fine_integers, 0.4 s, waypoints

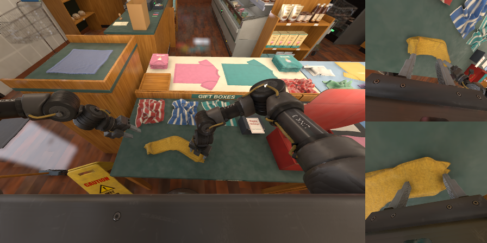R 385 -90 816, 1 1 -100, -51 -86 -2, 73. L 430 243 971, 17 -47 -87, 30 -81 50, 45. Base. Head 0 54. Camera 122 0 1505, 58 0 -81, 0 -100 0
38471,-8963,81610,-30150,8277,-59,7337,43039,24263,97091,25849,4597,1245,4519,0,0,0,-8,9500

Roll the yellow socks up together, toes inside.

38479,-8958,81496,-30152,8273,-50,6754,43069,24259,97086,25851,4598,1241,4519,2,-1,2,-18,9490
